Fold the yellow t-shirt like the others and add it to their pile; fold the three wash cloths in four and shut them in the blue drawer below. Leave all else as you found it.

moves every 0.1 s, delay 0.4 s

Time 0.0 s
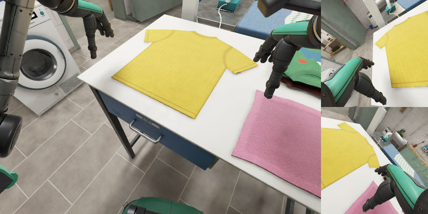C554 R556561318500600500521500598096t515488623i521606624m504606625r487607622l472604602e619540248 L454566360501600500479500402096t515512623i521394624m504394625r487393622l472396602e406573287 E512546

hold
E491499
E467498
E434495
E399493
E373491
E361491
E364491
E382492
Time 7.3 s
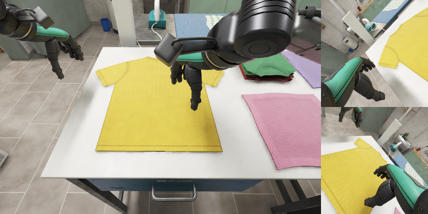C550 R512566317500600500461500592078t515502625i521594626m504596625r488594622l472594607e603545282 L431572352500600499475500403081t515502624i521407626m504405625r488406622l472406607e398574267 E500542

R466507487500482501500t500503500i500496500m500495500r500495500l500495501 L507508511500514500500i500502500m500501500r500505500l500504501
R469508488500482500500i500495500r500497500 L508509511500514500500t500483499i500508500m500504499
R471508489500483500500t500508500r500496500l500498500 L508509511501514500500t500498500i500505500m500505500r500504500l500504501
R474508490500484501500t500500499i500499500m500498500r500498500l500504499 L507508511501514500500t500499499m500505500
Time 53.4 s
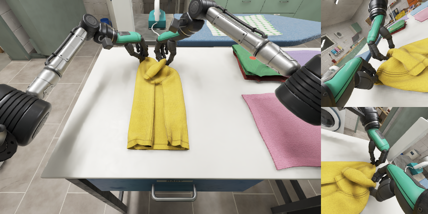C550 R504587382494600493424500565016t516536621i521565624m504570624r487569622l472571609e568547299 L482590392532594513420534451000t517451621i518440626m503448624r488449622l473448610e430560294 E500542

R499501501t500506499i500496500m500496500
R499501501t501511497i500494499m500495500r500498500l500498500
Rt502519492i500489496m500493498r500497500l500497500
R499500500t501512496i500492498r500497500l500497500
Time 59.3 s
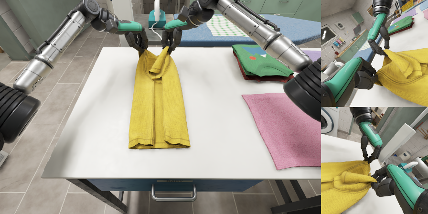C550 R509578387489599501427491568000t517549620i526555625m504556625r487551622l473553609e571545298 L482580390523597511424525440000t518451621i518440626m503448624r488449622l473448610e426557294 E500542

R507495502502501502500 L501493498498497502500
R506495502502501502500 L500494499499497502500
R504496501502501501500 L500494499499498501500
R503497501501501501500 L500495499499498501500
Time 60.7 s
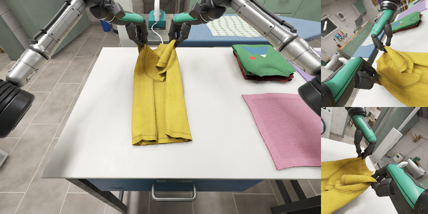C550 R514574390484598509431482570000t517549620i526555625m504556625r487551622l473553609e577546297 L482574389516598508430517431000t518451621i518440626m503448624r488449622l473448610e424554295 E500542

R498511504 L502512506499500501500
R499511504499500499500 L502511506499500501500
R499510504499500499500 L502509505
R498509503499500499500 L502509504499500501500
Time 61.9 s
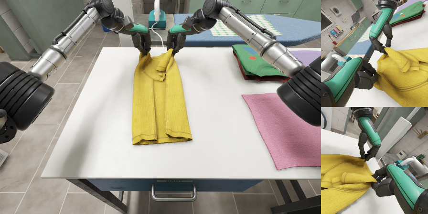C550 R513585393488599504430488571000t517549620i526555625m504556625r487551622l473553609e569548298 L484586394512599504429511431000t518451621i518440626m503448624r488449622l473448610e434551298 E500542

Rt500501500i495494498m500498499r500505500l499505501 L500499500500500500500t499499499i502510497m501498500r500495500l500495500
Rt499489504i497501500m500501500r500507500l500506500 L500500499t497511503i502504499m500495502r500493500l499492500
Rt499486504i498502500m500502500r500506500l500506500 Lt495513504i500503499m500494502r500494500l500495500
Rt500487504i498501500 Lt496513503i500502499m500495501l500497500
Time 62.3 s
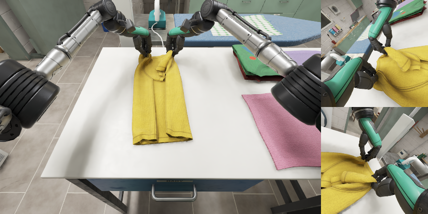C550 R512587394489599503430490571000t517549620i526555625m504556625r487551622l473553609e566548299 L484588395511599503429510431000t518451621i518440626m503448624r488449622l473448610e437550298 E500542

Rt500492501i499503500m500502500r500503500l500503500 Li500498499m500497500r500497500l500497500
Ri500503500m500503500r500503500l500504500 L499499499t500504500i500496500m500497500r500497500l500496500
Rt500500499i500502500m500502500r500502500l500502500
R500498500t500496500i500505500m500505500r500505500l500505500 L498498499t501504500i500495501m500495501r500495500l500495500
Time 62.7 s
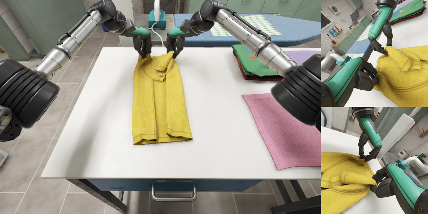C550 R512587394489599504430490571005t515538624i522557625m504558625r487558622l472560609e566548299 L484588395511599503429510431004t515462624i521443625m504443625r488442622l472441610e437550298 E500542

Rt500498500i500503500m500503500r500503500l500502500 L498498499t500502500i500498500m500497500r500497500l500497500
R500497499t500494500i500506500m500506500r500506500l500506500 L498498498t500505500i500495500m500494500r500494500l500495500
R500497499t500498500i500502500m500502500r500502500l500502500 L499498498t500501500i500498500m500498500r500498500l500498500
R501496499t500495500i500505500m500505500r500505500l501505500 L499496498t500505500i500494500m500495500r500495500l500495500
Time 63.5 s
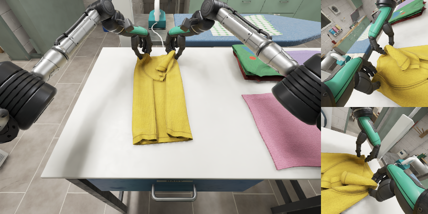C550 R513586394489599504430490571024t515528624i521566625m504566625r487567622l472569610e566547299 L483587394511599503429510431023t515472625i521434625m504434625r488433622l472431610e435551298 E500542

R505489494i500502500m500502500r500502500l500502500 L495490492t500502500i500498500m500498500r500498500l500499500
R507487489t500497500i500503500m500503500r500503500l500503500 L493487488500500501500t500503500i500497500m500497500r500497500l500497500
R510485485499500499500 L491486484499500501500
R512483482 L490483481t500502500i500498500r500498500
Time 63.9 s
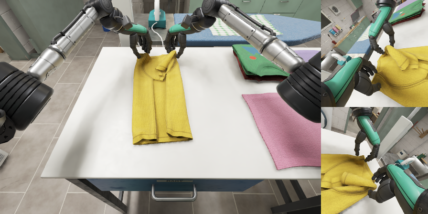C550 R513584393489599504430490571031t515524624i521570625m504570625r487571622l472573610e568546299 L482585393511599503429510431031t515476625i521430625m504430625r488430622l472427610e434551298 E500542

R513482482t501498500i500501500m500501500r500501500l500501500 L489482479499500501500t500502500m500499500l500499500e475501492
R513483481499500499500 L489482478m500499500
R513483481t500498500i500502500m500502500r500502500l500502500 L489482478499500501500t501502500i500499500m500498500r500499500l500498500
R512484482i500501500 L490484480i500499500r500499500
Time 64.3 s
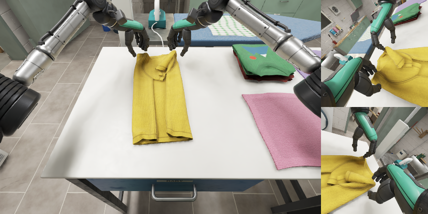C550 R516579389490599503430491571037t514521624i521573625m504573625r487574622l472576610e575545297 L479580388510599503429509430037t515479624i521427625m504427625r488426622l472424610e427553296 E500542

R510486485498500500500t500499500i500501500 L492486484498500500500t500502500i500498500r500498500
R507490489t500499500 L494490488t500501500r500499500
R505493493 L496493492
R503497496 L498497496
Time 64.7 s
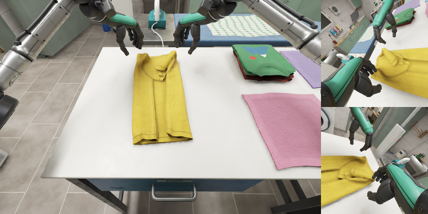C550 R522572381491600503430492571041t515519624i521575625m504575625r487575622l472577610e585544294 L475573379509600502429508430041t515481624i521426625m504425626r488425622l472423610e417554292 E500542

hold
hold
hold
L502500500500502501500t500499500i500502500m500501500r500501500l500501500
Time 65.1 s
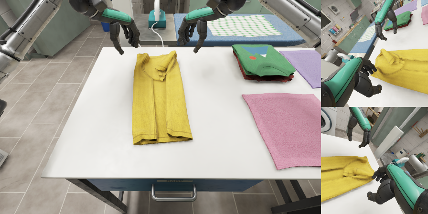C550 R525568377491600501430493571042t515518624i521575625m504575625r487576622l472578610e590544292 L472569375509600501429507430043t515482624i521424625m504425626r488424622l472422610e413554290 E500542

L505501501501505501500t500498500i500503500m500502500r500502500
L509503501502509502500t500495500l500502500
L512504501502512502500t500498500i500502500m500502500r500502500l500501500
L515505502502515503500t500496499i500503499r500502500l500502500
L517507502503518503500t500491498i500506499m500504499r500502500l500503500
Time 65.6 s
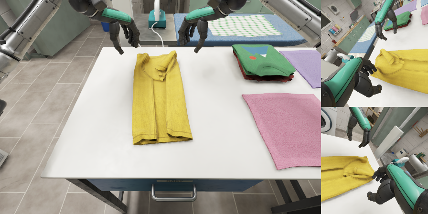C550 R525568377491600501430493571042t515518624i521575625m504575625r487576622l472578610e590544291 L473569375509600501428507431042t515482624i521424625m504425626r488424622l472422610e413554290 E500542

L519508502503519503500t500498500i500501500m500501500r500502500
L519508502503520502500t500495499i500502500m500502499r500502500l500502500
L519508502504519502500t500502500i500499500m500501500
L518509502504518502500t500495500i500503500m500502500r500502500l501502500
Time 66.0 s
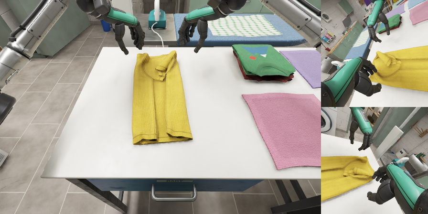C550 R525568377491600501430493571042t515518624i521575625m504575625r487576622l472578610e590544292 L477571376506600502418506444035t515478624i521428625m504427625r488427622l472424610e418553293 E500542

L516509501503516502500t500502501i500499501m500499501
L513509500503514501500t500495500i500503500m500501500r500502500
L511510499503511501500t500503501i500501500
L509511499502509501500i500501500m500502500l500501500
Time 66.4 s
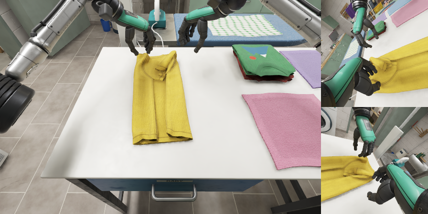C550 R525568377491600501430493571042t515518624i521575625m504575625r487576622l472578610e590544292 L485574377503600506405505469027t515472623i521431625m504430625r488429622l472427610e426551296 E500542

L509513500502508501500
L508514500502508501500t500501500m500502500r500501500l500502500
L508515499502508502500m500501500
L507514499502507502500t500499500r500501500
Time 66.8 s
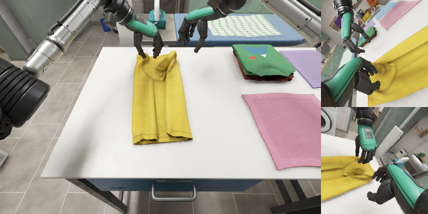C550 R525568377491600501430493571042t515518624i521575625m504575625r487576622l472578610e590544292 L491579377502600510400503491025t515472624i521433625m504431625r488431622l473429610e435549298 E500542

L506513499502506501500i500501500
L505512500501505500500i500501500r500501500l500501500
L504509500501504500500i500501500m500501500
L503505500501503501500
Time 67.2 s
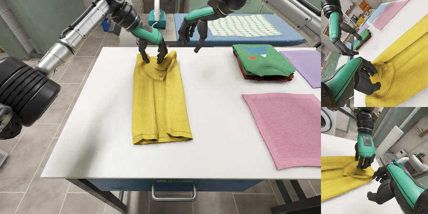C550 R525568377491600501430493571042t515518624i521575625m504575625r487576622l472578610e590544292 L494584377502599512400502501027t515474624i521432625m504433625r488432622l473430610e439549299 E500542

hold
hold
hold
L500500500
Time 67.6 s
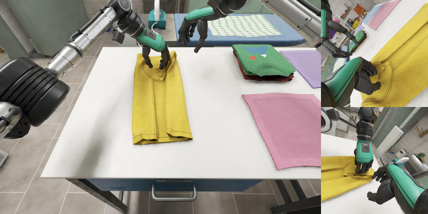C550 R525568377491600501430493571042t515518624i521575625m504575625r487576622l472578610e590544292 L496589377502599513400501508025t515473625i521433625m504433625r488433622l473431610e442549299 E500542

hold
L500502500
L501503499t500497500i500503500m500503500r500503500l500503500
L502503499t500495499i500502500m500501500r500506500l500506500
Lt501487496i500506498m500503499
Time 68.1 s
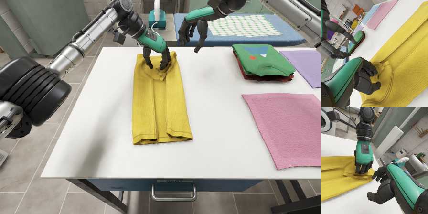C550 R525568377491600501430493571042t515518624i521575625m504575625r487576622l472578610e590544292 L496590377501599514400500510025t515473625i521434625m504434625r488433621l473431610e443549299 E500542

L502500500t500496500i500504500m500504500
L502500500t500494498i500504499m500502499r500503500l500502500
L503500500t501484494i500509497m500505498l500502500
Lt504469485i499517493m500509496r500503500l500503500
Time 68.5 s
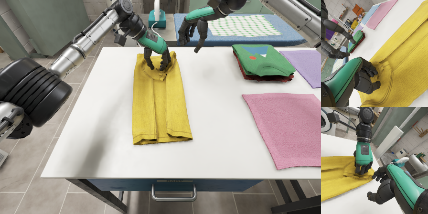C550 R525568377491600501430493571042t515518624i521575625m504575625r487576622l472578610e590544292 L497591377501599514400500510019t515469624i521436625m504435625r488437622l473436610e443550299 E500542

Lt504473486i499515494
Li499515494r500502500l500502500
Lt504483491i499516494m501504499r500502500l500502500
Lm501505499r500503500l500503500
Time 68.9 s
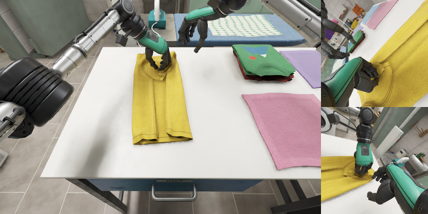C550 R525568377491600501430493571042t515518624i521575625m504575625r487576622l472578610e590544292 L498591377501599514400500510000t516457620i521443623m504441623r488441622l473439610e444549299 E500542

Lt504484491i500517493
Lt504483490i500519492m500506498r500503500l500503499
Lt504482490m500507498
Lr500502500l500502500
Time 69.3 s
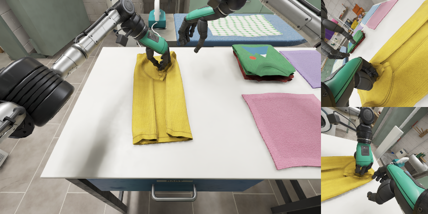C550 R525568377491600501430493571042t515518624i521575625m504575625r487576622l472578610e590544292 L498591377501599514400500510000t515448617i520443624m504445622r488444622l472442610e444549299 E500542

Lt501513507i501499501m500497503r500502500l500502500
Lt501510506i502502501m500501502r500505500l500505500
L501500500t501508505i501504500m500502501r500505500l500505500
Lt500503503i500506500m500505500r500504500
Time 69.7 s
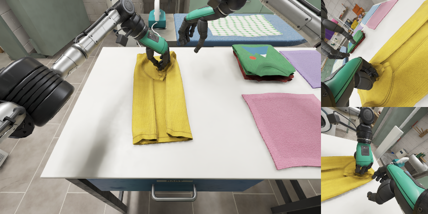C550 R525568377491600501430493571042t515518624i521575625m504575625r487576622l472578610e590544292 L498591377501599514400500510000t514448618i520444624m504446623r488447622l472445609e444549299 E500542

Lt500498501i500506500m500505500
L499499500t500496500i500506499m500505500
L498497500t501493498i500506498m501502499
L496494501t503478491i499514495m501506497
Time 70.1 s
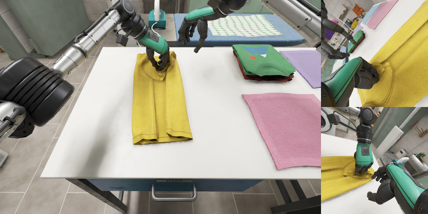C550 R525568377491600501430493571042t515518624i521575625m504575625r487576622l472578610e590544292 L498591377501599514400500510000t515457624i521445626m504447625r488452622l472450609e444549299 E500542

L495491501501500500500t505465481i498521490m501510494
L494490502t506462478i496523489m501511494
L492492503501500499500
L491494503501500499500t507467480i497522489
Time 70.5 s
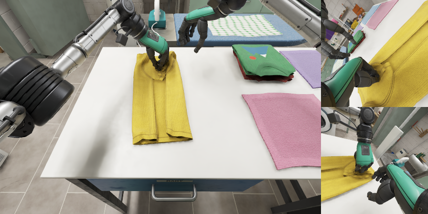C550 R525568377491600501430493571042t515518624i521575625m504575625r487576622l472578610e590544292 L498590377501599514400500510000t514456625i522448626m504450626r488453622l472451609e444549299 E500542

L489497504501499499500
L492498503
Lt502499499i498505498m499502499r500496500l500498500
Ll500496500
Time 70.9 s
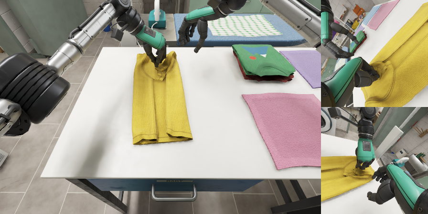C550 R525568377491600501430493571042t515518624i521575625m504575625r487576622l472578610e590544292 L495587378502599515400500510000t514450623i523449626m505450626r488453622l472451609e443548299 E500542

Lt502496498m500502498
Lt502492496i499508497m500502498
hold
Lt501494497i500507498m500502499
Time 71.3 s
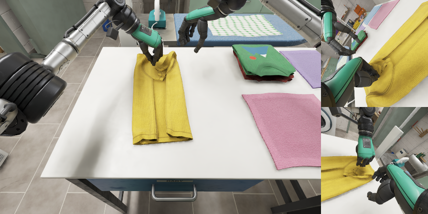C550 R525568377491600501430493571042t515518624i521575625m504575625r487576622l472578610e590544292 L492586379502599516400501509000t514453623i522448626m504450626r488451622l472450609e441548299 E500542

Lt501500499i500503499m499500500
Lt500502500i500502500
Lm500499501
hold
Lt501499499m501500500
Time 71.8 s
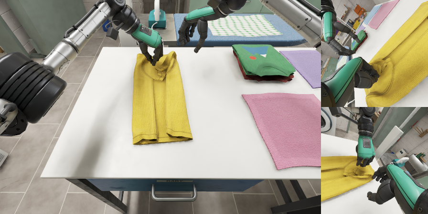C550 R525568377491600501430493571042t515518624i521575625m504575625r487576622l472578610e590544292 L492586379502599516400501509000t514453623i522448626m504450625r488449622l472447609e441548299 E500542

L502499499
L505499498499499500500
L509499496499498500500t500499500
L513499495498498501500
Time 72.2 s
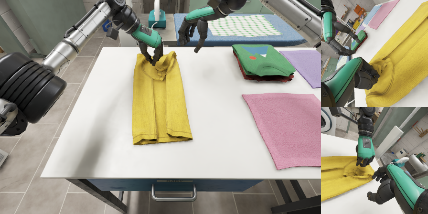C550 R525568377491600501430493571042t515518624i521575625m504575625r487576622l472578610e590544292 L492586379502599516400501509000t513456623i522448626m503449626r488449622l472447609e441548299 E500542

L515499495498498501500
L515498495498498500500
L511501496498498500500
L508503498
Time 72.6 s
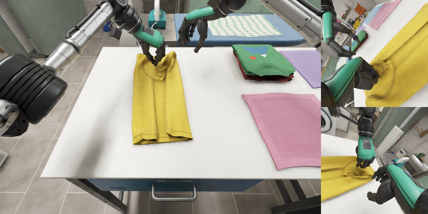C550 R525568377491600501430493571042t515518624i521575625m504575625r487576622l472578610e590544292 L496586378501599514400500507000t514456623i522448626m504449625r488449622l472447609e442548299 E500542

L506506499
L505509499499500500500
L503510499t502484494i499510496m500505498r500504500l500504500
L502507499t504471486i498517492m501509496
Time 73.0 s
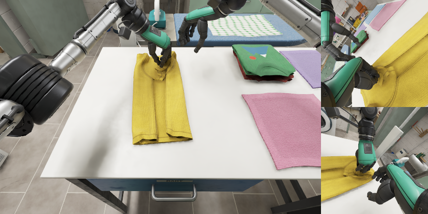C550 R525568377491600501430493571042t515518624i521575625m504575625r487576622l472578610e590544292 L500586376501599512400500504000t514456623i522448626m504449625r488449622l472447609e444548299 E500542

L500505500t506465481i497521490m501511494
L497502501i499521490
L492500503500499500500i503522489
L487500505
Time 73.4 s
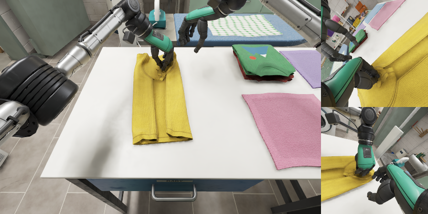C550 R525568377491600501430493571042t515518624i521575625m504575625r487576622l472578610e590544291 L502590376500599511400500504000t512452622i520449626m503449626r488452622l472450609e446549299 E500542

L483500507500498500500i499520490
L481500508500498500500t509469482
L480500508500498500500
L480500508500498500500i498520490
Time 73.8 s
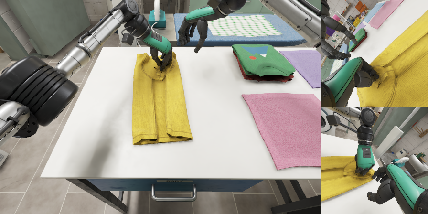C550 R525568377491600501430493571042t515518624i521575625m504575625r487576622l472578610e590544292 L500591377500599511400500504000t511449622i520451625m501449626r488453622l472451609e446549299 E500542

L480500508500497500500
L482500508
L486500506500498500500
L491499504
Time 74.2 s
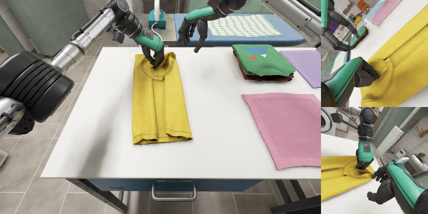C550 R525568377491600501430493571042t515518624i521575625m504575625r487576622l472578610e590544292 L492591380500599510400500501000t512447621i521451625m501449626r488453622l472451609e445547299 E500542

L494499502
L498499501
hold
hold
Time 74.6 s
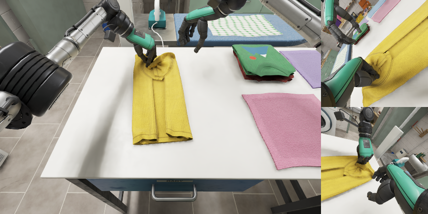C550 R525568377491600501430493571042t515518624i521575625m504575625r487576622l472578610e590544292 L486591383500599510400501498000t512447621i521451625m501449626r488453622l472451609e446544300 E500542

hold
hold
hold
hold
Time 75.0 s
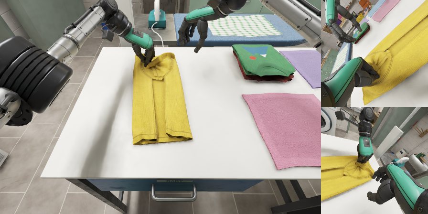C550 R525568377491600501430493571042t515518624i521575625m504575625r487576622l472578610e590544291 L484591384500599510400500498000t512447621i521451625m501449626r488453622l472451609e447542300 E500542

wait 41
L499500501500499500500
L498500502500497500500
L497499504501495500500
L495500505501494500500
L493500506501492500500
L493500507500491500500
L492500507500491500500
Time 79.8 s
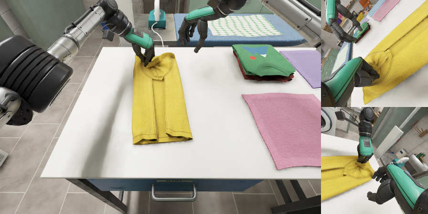C550 R525568377491600501430493571042t515518624i521575625m504575625r487576622l472578610e590544292 L484591384500599510400500496000t512447621i521451625m501449626r488453622l472451609e447542300 E500542

L493499506501492500500
L493500504501492501500
L493499503500493501500
L494496501500495500500
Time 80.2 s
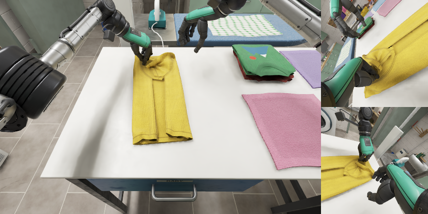C550 R525568377491600501430493571042t515518624i521575625m504575625r487576622l472578610e590544292 L482591387499599511401500485000t512447621i521451625m501449626r488453622l472451609e442545300 E500542

L494491500500496500500
L495486498499497499500
L495481497498497499500
L495481496498497499500
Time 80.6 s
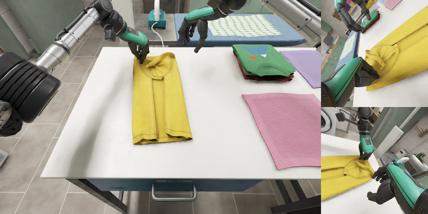C550 R525568377491600501430493571042t515518624i521575625m504575625r487576622l472578610e590544292 L479591389497599511403500474000t512447621i521451625m501449626r488453622l472451609e439547299 E500542

L495482495498497500500t508472483
L495485492498496500500t506481489i498514493m503509495r500498500l500498500e484500497
L495487489498496499500t504498498i499505497m503504497r500496500l500496500
L494489484498496499500t502516502i500491501m502494500r500492500l500490500
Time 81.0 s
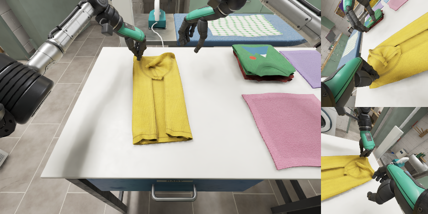C550 R525568377491600501430493571042t515518624i521575625m504575625r487576622l472578610e590544292 L477586388497599510405500469000t512447621i521451625m501449626r488453622l472451609e435547299 E500542

L493489480498495499500t500514503i499494502m501498500r500495500l500496500
L493489475498494499500t500519503i502491502m501493500r500492500l500494500
L493490472498494499500t499517504i502492503m500495501r500496500
L493490470498494499500t499521504i502486503m500491501r500493500l500493500
